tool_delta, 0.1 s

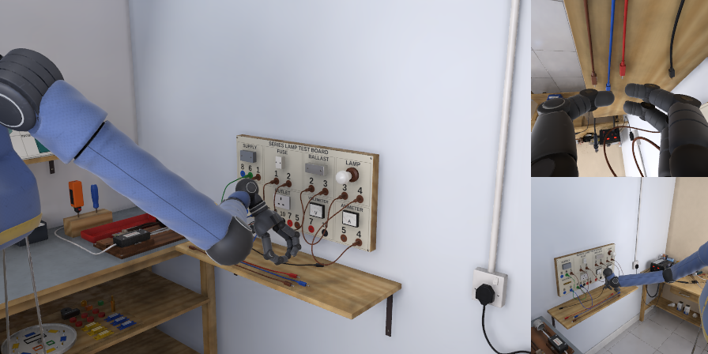R 68 687 1684, 51 84 -20, 61 -19 77, 14, tips 0 -19 159, 15 17 160, -15 17 160. Base. Camera 1577, 0 24 97, 100 1 0

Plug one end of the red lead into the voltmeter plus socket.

R519504529496501491501t500500500i500500500m500500500
